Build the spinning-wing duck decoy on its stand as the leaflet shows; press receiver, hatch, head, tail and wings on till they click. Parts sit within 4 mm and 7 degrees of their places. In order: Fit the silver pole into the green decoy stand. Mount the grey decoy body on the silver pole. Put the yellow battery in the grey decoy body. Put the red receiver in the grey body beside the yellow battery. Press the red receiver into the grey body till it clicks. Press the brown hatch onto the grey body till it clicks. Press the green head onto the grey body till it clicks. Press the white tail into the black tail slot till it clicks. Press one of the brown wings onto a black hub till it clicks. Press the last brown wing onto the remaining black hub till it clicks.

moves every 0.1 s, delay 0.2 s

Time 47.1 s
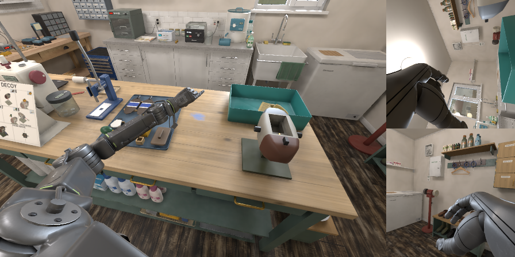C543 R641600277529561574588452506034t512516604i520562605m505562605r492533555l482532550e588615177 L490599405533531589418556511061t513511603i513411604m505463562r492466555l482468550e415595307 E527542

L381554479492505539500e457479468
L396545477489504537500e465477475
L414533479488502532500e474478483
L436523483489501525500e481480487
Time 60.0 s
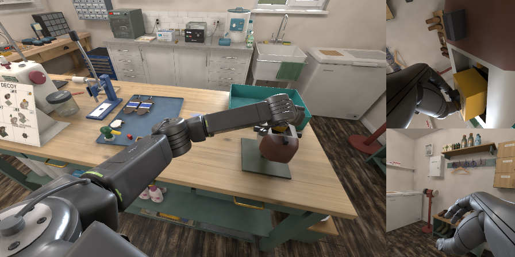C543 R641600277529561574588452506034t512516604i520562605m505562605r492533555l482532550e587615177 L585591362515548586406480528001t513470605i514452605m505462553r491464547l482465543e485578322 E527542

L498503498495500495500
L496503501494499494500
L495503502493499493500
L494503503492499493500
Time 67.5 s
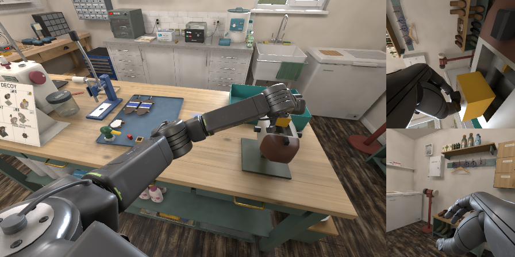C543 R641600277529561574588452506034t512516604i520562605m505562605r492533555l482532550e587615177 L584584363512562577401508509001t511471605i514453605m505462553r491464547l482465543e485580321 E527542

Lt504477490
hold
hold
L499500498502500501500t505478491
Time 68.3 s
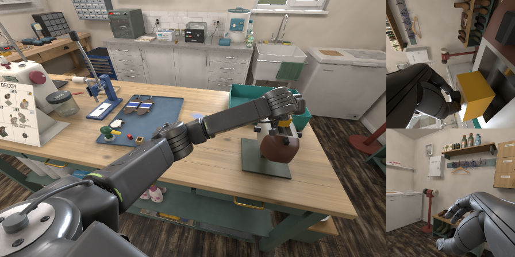C543 R641600277529561574588452506034t512516604i520562605m505562605r492533555l482532550e587615177 L584585363511561578401509507001t513471605i514453605m505462553r491464547l482465543e486580321 E527542

L501506496507501507500
L501506496507501507500
L501506496507501507500
L501506497506501506500
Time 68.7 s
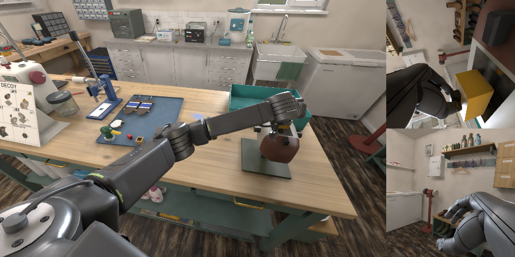C543 R641600277529561574588452506034t512516604i520562605m505562605r492533555l482532550e587615177 L584587363507556582400501508001t513471605i514453605m505462553r491464547l482465543e487580320 E527542

L500507497504501504500
L499506498
L498507499
L498506499
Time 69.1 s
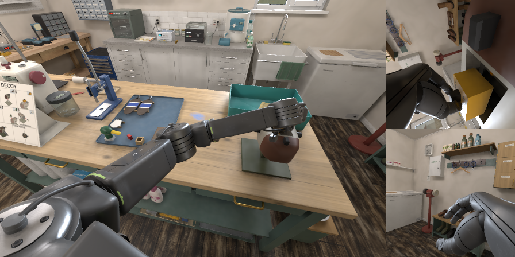C543 R641600277529561574588452506034t512516604i520562605m505562605r492533555l482532550e587615177 L585589362505552586401495509001t514471605i514453605m505462553r491464547l482465543e488581320 E527542

L499505498
L500504497499500499500
L500502497498500497500
L498502498496500496500t501477490i503520490e497501501
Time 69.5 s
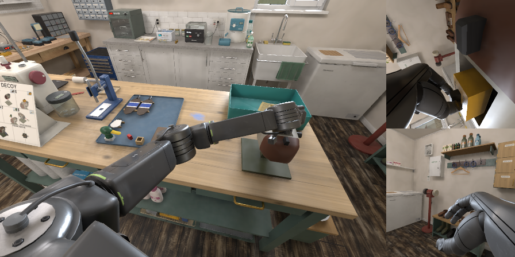C543 R641600277529561574588452506034t512516604i520562605m505562605r492533555l482532550e587615177 L585591362505551586401494509001t514471605i514453605m505462553r491464547l482465543e488582319 E527542

L496502500494499494500
L495503502493499493500
L494504503492499493500
L494506504492500493500
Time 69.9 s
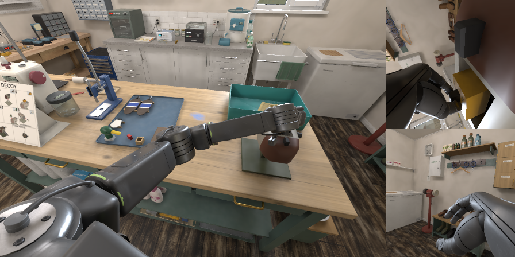C543 R641600277529561574588452506034t512516604i520562605m505562605r492533555l482532550e587615177 L585592362507555583400499509001t513471605i515452605m505462553r491464547l482465543e487583320 E527542

L494507505492500493500
L499499500501500501500t504478491i503521490
hold
hold
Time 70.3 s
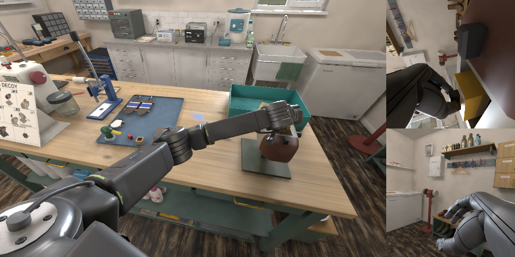C543 R641600278529561574588452506034t512516604i520562605m505562605r492533555l482532550e587616178 L585593363512560579401508509000t512470604i514452605m505462553r491464547l482465543e485584321 E527542

L500499499
hold
hold
hold
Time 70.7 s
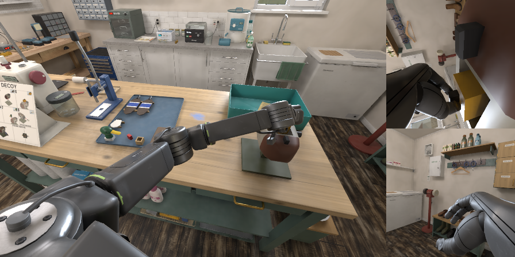C543 R641600277529561574588452506034t512516604i520562605m505562605r492533555l482532550e587615177 L585592362509558581400504508001t512470604i513452605m505462553r491464547l482465543e486583320 E527542

L497496502497500497500
L495492503495500495500
L493489505493499493500
L493487505493499492500
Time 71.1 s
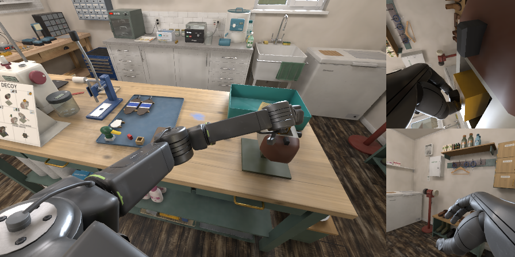C543 R641600277529561574588452506034t512516604i520562605m505562605r492533555l482532550e587615177 L585592362510559580400505508001t513470604i513452605m505462553r491464547l482465543e485583320 E527542

L494489504494499494500
L496493501
hold
hold
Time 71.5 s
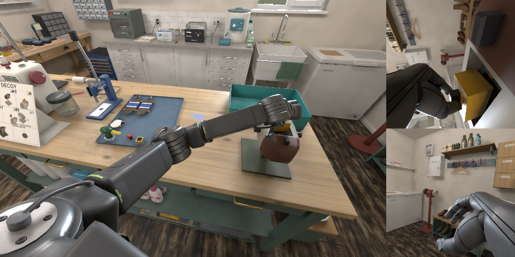C543 R641600277529561574588452506034t512516604i520562605m505562605r492533555l482532550e587615177 L583590364513563576401512507001t513471605i513452605m505462553r491464547l482465543e484583321 E527542

hold
L499494499501504503500
L499489499503508507500
L499484499504511510500
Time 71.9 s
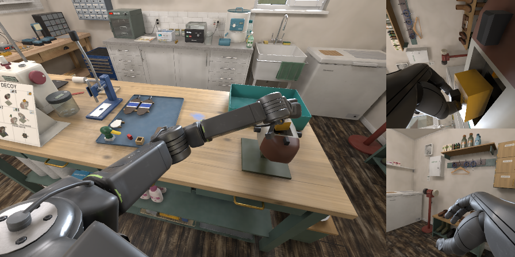C543 R641600277529561574588452506034t512516604i520562605m505562605r492533555l482532550e587615177 L583589364514564575401512507001t514471605i513452605m506462553r491464547l482465543e484583321 E527542

L499483499504512511500
L498486499503509508500
L498491499
hold
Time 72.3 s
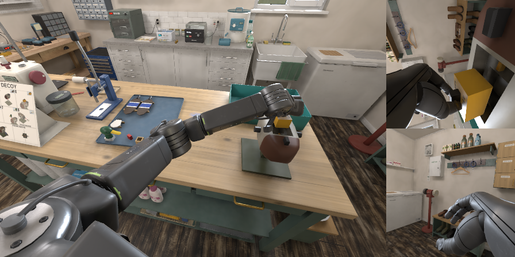C543 R641600277529561574588452506034t512516604i520562605m505562605r492533555l482532550e587615177 L584585364516563576402502519001t514471605i513452605m506462553r491464547l482465543e484578323 E527542

hold
hold
hold
L499499498501500501500
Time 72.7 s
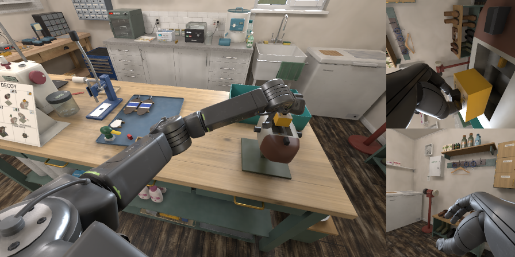C543 R641600277529561574588452506034t512516604i520562605m505562605r492533555l482532550e587615177 L584584364516562576402500521001t514471605i513452605m505462553r491464547l482465543e484577323 E527542

L499502498503501504500
L500504497506501506500
L501505496507501508500t501478491
L502506496508501508500e507493499
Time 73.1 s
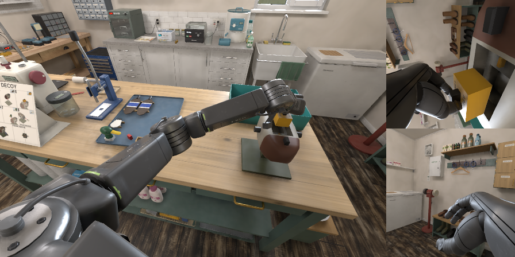C543 R641600277529561574588452506034t512516604i520562605m505562605r492533555l482532550e587615177 L584585363515561578402496521001t514471605i513452605m505462553r491464547l482465543e485576323 E527542

L502506496508501509500
L501506496508501509500
L500506496508501509500
L500506497507501507500
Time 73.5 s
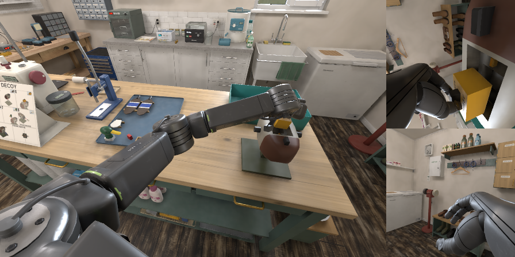C543 R641600277529561574588452506034t512516604i520562605m505562605r492533555l482532550e587615177 L585587363510555583403485521001t514471605i513452605m506462553r491464547l482465543e487575322 E527542

L500506497
L499506498
L499507498
L499506498
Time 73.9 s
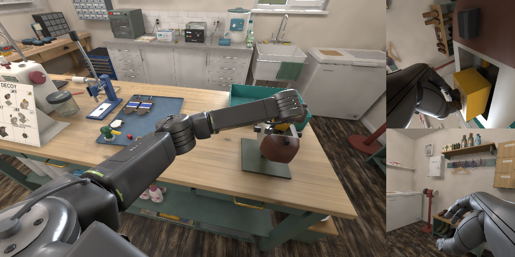C543 R641600277529561574588452506034t512516604i520562605m505562605r492533555l482532550e587615177 L585589362507551586405478521001t514470605i513452605m506462553r491464547l482465543e488574322 E527542

L499505498
L499504497498500499500
L499503497497500497500
L498502498495500495500
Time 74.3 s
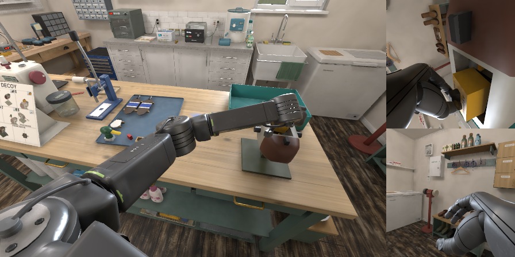C543 R641600277529561574588452506034t512516604i520562605m505562605r492533555l482532550e587615177 L585591362507551586405478521001t514470605i513452605m505462553r491464547l482465543e488576321 E527542

L496502500494500494500
L495503502493500493500
L494503503493499493500
L494503504493499492500
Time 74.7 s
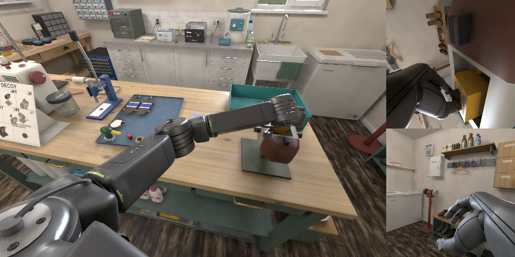C543 R641600277529561574588452506034t512516604i520562605m505562605r492533555l482532550e587615177 L585593362510556582404485522001t514471605i513452605m506462553r491464547l482465543e487577322 E527542

L494503504493499493500
L495504503494500494500
L496504502t500478491
L496505501
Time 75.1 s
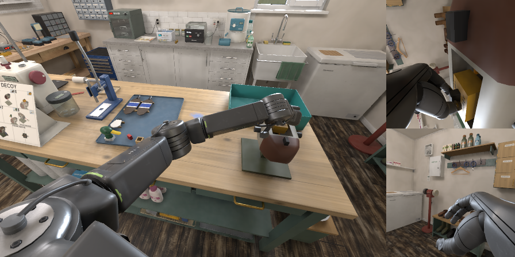C543 R641600277529561574588452506034t512516604i520562605m505562605r492533555l482532550e587615177 L584594363514561578403494522001t514471605i513452605m505462553r491464547l482465543e484580322 E527542

L497505500
L497505500
L497504500
L497504500
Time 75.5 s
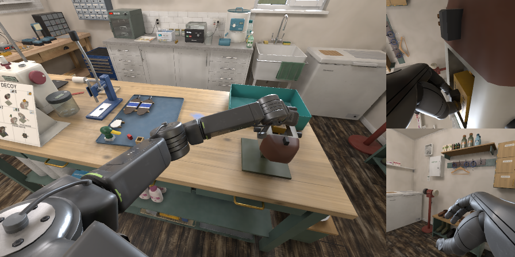C543 R641600277529561574588452506034t512516604i520562605m505562605r492533555l482532550e587615177 L583596363515562577403495523001t513470605i513452605m505462553r491464547l482465543e483581322 E527542

L498504499
L498504499
L498504499
L498504499
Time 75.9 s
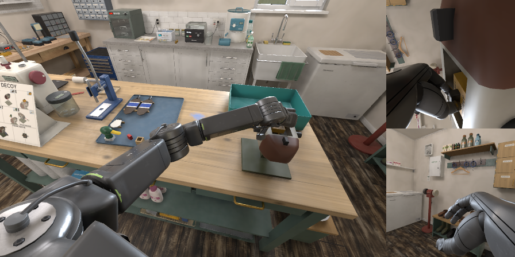C543 R641600277529561574588452506034t512516604i520562605m505562605r492533555l482532550e587615177 L583598364515562577403495523001t513470605i513452605m505462553r491464547l482465543e483582322 E527542

L497504499
L498503499
hold
L498500499
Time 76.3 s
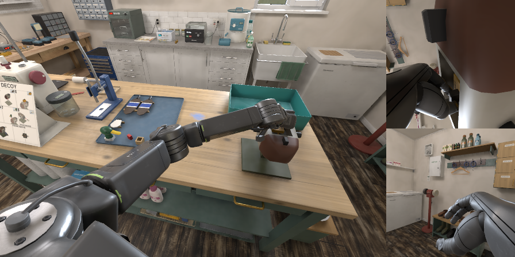C543 R641600277529561574588452506034t512516604i520562605m505562605r492533555l482532550e587615177 L583600364515562577403495523001t513470605i513452605m505462553r491464547l482465543e483583321 E527542

L498500499
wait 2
Lt500489496i502511496
Lt501500500i500501500
L499501500t500501500i500499500
Lt500501500i500498500
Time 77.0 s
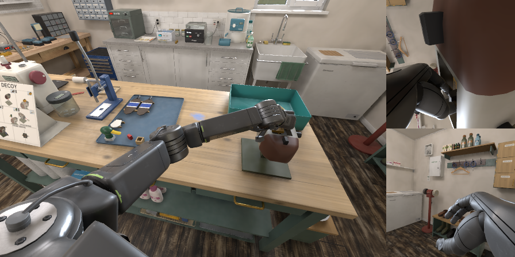C543 R641600277529561574588452506034t512516604i520562605m505562605r492533555l482532550e587616178 L583600364515562577403496523002t513471605i513451605m506462553r491464547l482465543e483583322 E527542

Lt500501500i500498500
Lt500502500i500497500
Lt500506499i500493500m500501504r500501503l500502502
Lt500505499i500491500m500501503l500501502
Lt500503500i500491501m500501506r500501506l501502505
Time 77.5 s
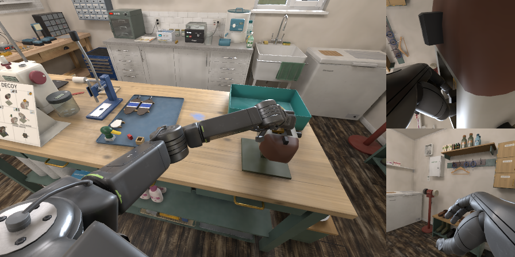C543 R641600278529561574588452506034t512516604i520562605m505562605r492533555l482532550e587616178 L583600364515562577403496523006t513474605i513450605m506462553r491464547l482465543e483583322 E527542

Li500492501m500500504l500500503
L498498500i499493501l500500502
L498494499t500503501m500500502r500500502l500500501
L498487499m500500502l500500501
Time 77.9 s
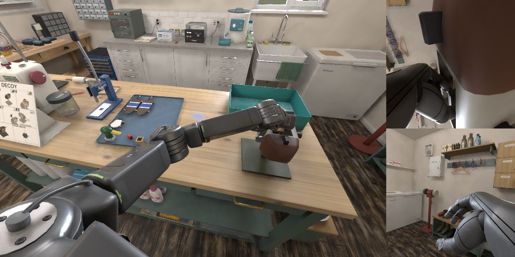C543 R641600278529561574588452506034t512516604i520562605m505562605r492533555l482532550e587616178 L583600364515562577403496523010t513476604i513443605m506463559r491466553l482467547e483583322 E527542

L498477499t500503500
L498468499t500499500i500502500m500500502r500501502l501501502e503483505
L498462499t501490497i502510498m500500501r500501500l501501501e504479506
L499465499t502481494i503518495m500500498r500500498l501500499e504480505
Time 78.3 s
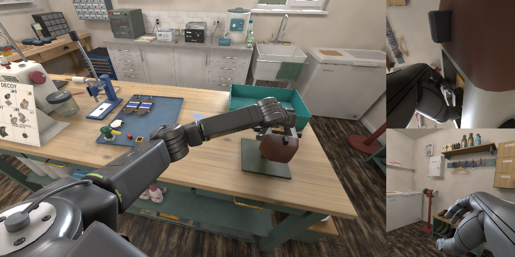C543 R641600277529561574588452506034t512516604i520562605m505562605r492533555l482532550e587615177 L583596364515562577403495523015t513479605i512439605m506463561r491466554l481466548e483581322 E527542

Lt500501500i500502500m500500501r500500501l500500501
L499488499t500499500i500501500m500500501r500500501l500500501
Lt499511503i498493503
Li499496501
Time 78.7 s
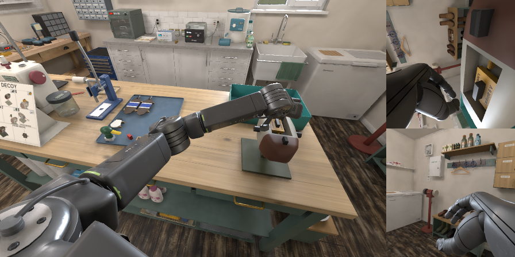C543 R641600277529561574588452506034t512516604i520562605m505562605r492533555l482532550e587615177 L583587364515562577403495523000t514469602i514449604m506464561r491466555l482467549e484576324 E527542

hold
hold
hold
L500499497499503499500t500501500
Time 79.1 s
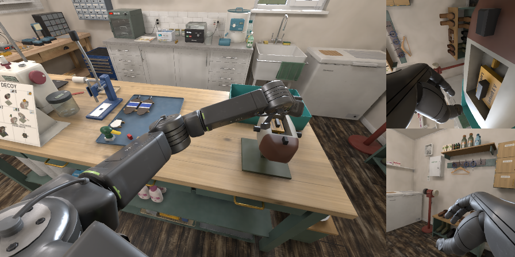C543 R641600277529561574588452506034t512516604i520562605m505562605r492533555l482532550e587615177 L583586364515562577403495523011t513477604i513444605m506463562r491466555l482467550e484576324 E527542

L503499493498507496500
L506497489497513493500e496511498
L509494485496518488500e494517496
L510487483496522482500e492522495
L508479484498524475500e489528493
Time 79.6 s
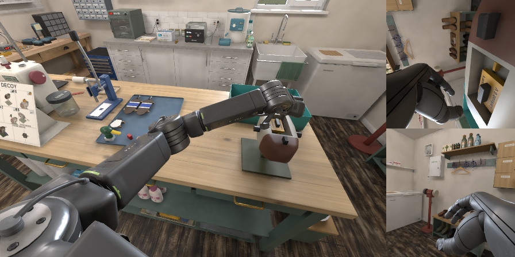C543 R641600277529561574588452506034t512516604i520562605m505562605r492533555l482532550e587615177 L585586361524563574405500530011t513477604i513444605m506463562r491466555l482467550e483578323 E527542

L501467489500522467500e486533492
L490456501503517459500e482537489
L473445518506507451500e479540487
L451441541508495447500e475542484
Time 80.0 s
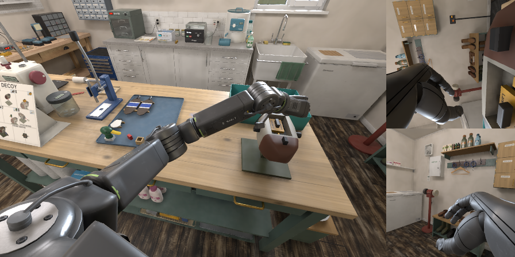C543 R641600277529561574588452506034t512516604i520562605m505562605r492533555l482532550e587615177 L589579356556554563418524552011t513477604i513444605m506463562r491466555l482467550e479587321 E527542

L424444564508479446500e473544480
L393458586506463449500e470545476
L362481601502448456500e467545472
L335510606495436467500e465544469
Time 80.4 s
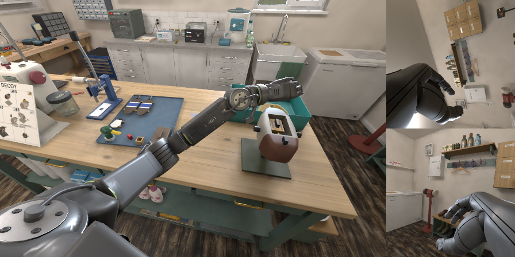C543 R641600277529561574588452506034t512516604i520562605m505562605r492533555l482532550e587615177 L575560368572513568439559553011t513477604i513444605m506463562r491466555l482467550e471600316 E527542

L314542601485430479500e464541466
L304569584475429492500e466538464
L303589559466434502500e467533463
L313602532459443510500e467528464
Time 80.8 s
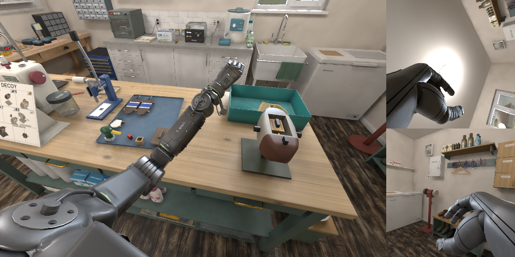C543 R641600277529561574588452506034t512516604i520562605m505562605r492533555l482532550e587615177 L526562401519500598444582511011t513478604i513444605m506463562r491466555l482467550e458612307 E527542

L329608506453454515500e468523465
L350605484451467517500e470519466
L372596468451478517500e472515468
L395583458454489516500e474512471
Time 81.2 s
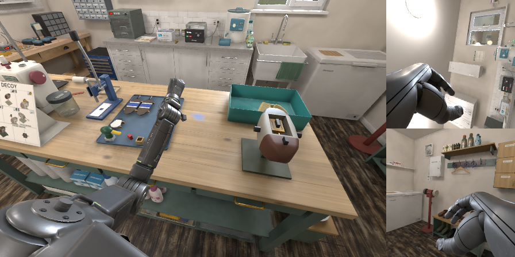C543 R641600277529561574588452506034t512516604i520562605m505562605r492533555l482532550e587615177 L467593412461537584449568447012t513478604i513444605m506463562r491466555l482467550e447620296 E527542

L415569454459497514500e476509474
L433554454465503511500e478507478
L448541458471507508500e481504481
L462529465477508506500e485503485
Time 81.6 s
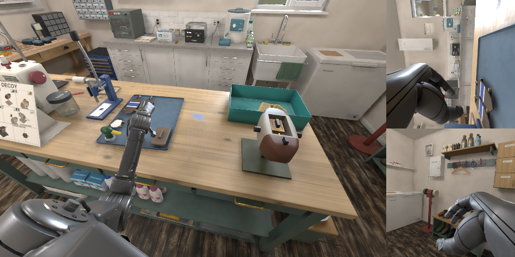C543 R641600278529561574588452506034t512516604i520562605m505562605r492533555l482532550e587616178 L434620400443562554450526418012t513478604i513444605m506463562r491466555l482467550e439624287 E527542

L473519473484507504500e489501490
L483511482490505503500e493501494
hold
hold
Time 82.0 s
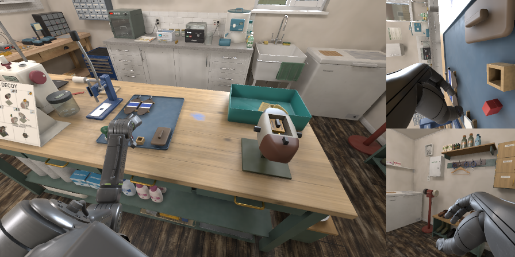C543 R641600278529561574588452506034t512516604i520562605m505562605r492533555l482532550e588615178 L423630389443570543442503418012t513478604i513444605m506463562r491466555l482467550e435625283 E527542

hold
hold
L500500499
hold
L499503500t500504500i500496500
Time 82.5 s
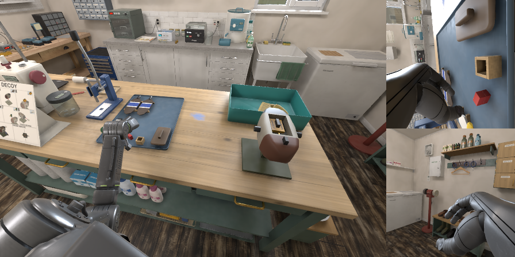C543 R641600278529561574588452506034t512516604i520562605m505562605r492533555l482532550e588615178 L421630387443570542441500419012t513478604i513444605m506463562r491466555l482467550e434625283 E527542

L497514501499501500500
L494525503
L493530504
L493529504
L494525503
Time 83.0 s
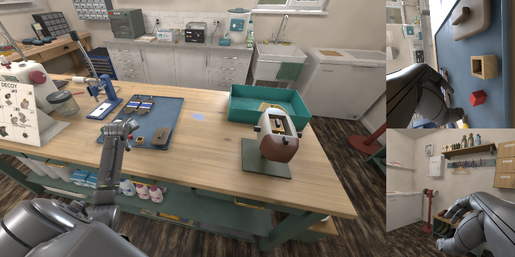C543 R641600278529561574588452506034t512516604i520562605m505562605r492533555l482532550e588615178 L420635388443571542441499420017t513481604i513440605m506463562r491466555l482467550e434625282 E527542

L495520502
L496513501
hold
hold
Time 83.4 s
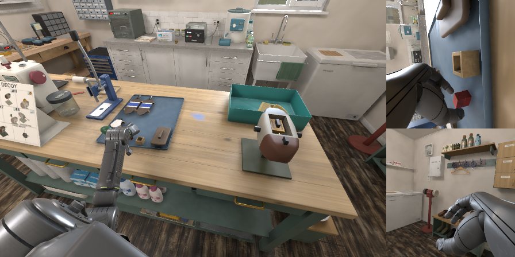C543 R641600278529561574588452506034t512516604i520562605m505562605r492533555l482532550e588615178 L418643389443571542440499420017t513481604i513440605m506463562r491466555l482467550e434625281 E527542

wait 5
L501499500
hold
hold
hold
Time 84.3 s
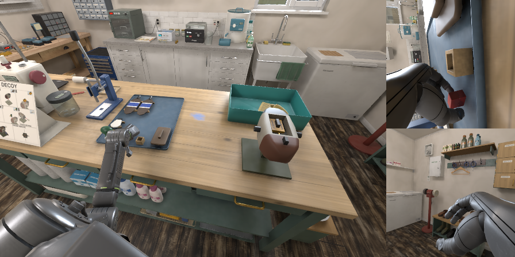C543 R641600278529561574588452506034t512516604i520562605m505562605r492533555l482532550e588615178 L418644390443571542440499420017t513481604i513440605m506463562r491466555l482467550e434625282 E527542

Lt500499500
L499499498501500499500t500494500i500504500
L499499498501499499500
Li500504500
Lt500496500i500504500
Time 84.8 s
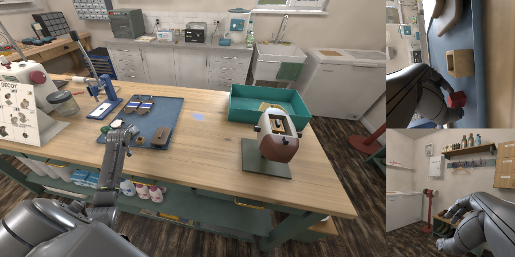C543 R641600278529561574588452506034t512516604i520562605m505562605r492533555l482532550e588615178 L418644390443571542441500420012t513477604i513442605m506463562r491466555l482467550e434625281 E527542

Lt500496500i500504500
Lt500496500i500504500
Lt500496500i500504500
Lt500496500i501505500
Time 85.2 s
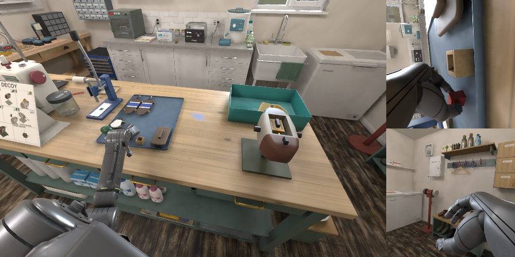C543 R641600278529561574588452506034t512516604i520562605m505562605r492533555l482532550e588615178 L418644389443571542441501419006t513473605i513447605m506463562r491466555l482467550e434625281 E527542

Lt500497499i500504499
Lt501489496i502511496m500500498r500500498l501500499
L499500499t502481492i503518492m500500497l501500498
Lt502480492i503519492r500500497
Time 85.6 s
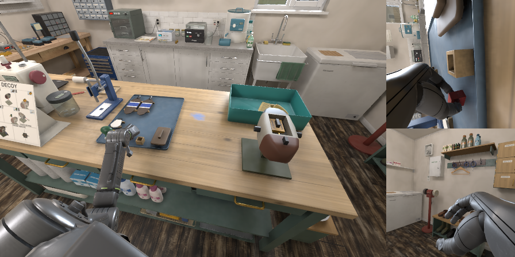C543 R641600278529561574588452506034t512516604i520562605m505562605r492533555l482532550e588615178 L418644389443571542441501419003t513472605i513449605m506463562r491466555l482467550e434625281 E527542

Lt502480492m500500497l501500498
Lr500500498l501500498
Lm500500497r500500498
Lr500500498l500500498
L500497499
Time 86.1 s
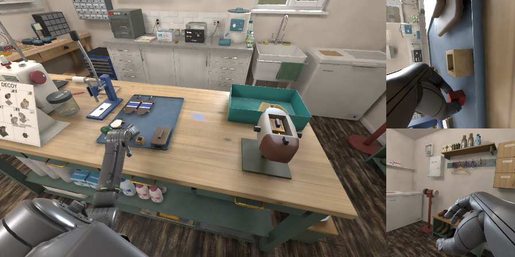C543 R641600278529561574588452506034t512516604i520562605m505562605r492533555l482532550e588615178 L418644389443571542441501419002t513471604i513449605m506463557r492466552l483467546e434625281 E527542

L501487499m500500498r500500498l500500498
L505474498501501500500
L520460496504505501500e504500501
L538451493507509502500m500499498r500499498l500499499
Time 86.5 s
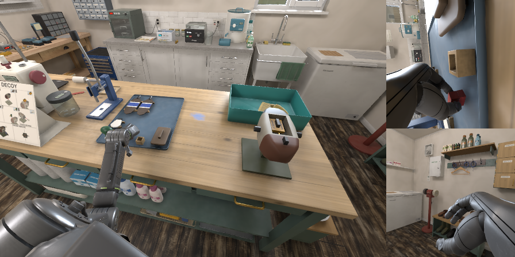C543 R641600278529561574588452506034t512516604i520562605m505562605r492533555l482532550e588615178 L418641389443571542441501419002t513471604i513449605m506463555r492467549l482467544e434625281 E527542

L555448490509512502500
L564448488511513501500
L569451486511514500500
L571454485511515499500
